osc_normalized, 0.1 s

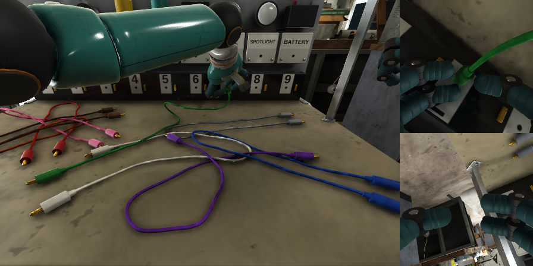R 503 -339 119, 67 0 -74, 27 93 25, 25, tips 0 -22 130, 12 20 130, -12 20 130. L 730 -79 43, 71 -17 -68, -29 82 -50, 14, tips 0 16 130, 12 -19 131, -12 -12 129. Base. Head 0 29. Camera 191 0 192, 88 0 -48, 0 -100 0

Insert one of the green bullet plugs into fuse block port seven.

[0.000, 0.000, 0.000, 0.000, 0.000, 0.000, 0.60, 0.000, 0.000, 0.000, 0.000, 0.000, 0.000, 0.000, 0.000, 0.000, -0.021, 0.001, -0.004, -0.040, -0.031, 0.066, 0.99, 0.000, 0.000, 0.000, 0.000, 0.000, 0.000, 0.000, -0.012, -0.001, 0.000, 0.000, 0.000, 0.000, 0.000]
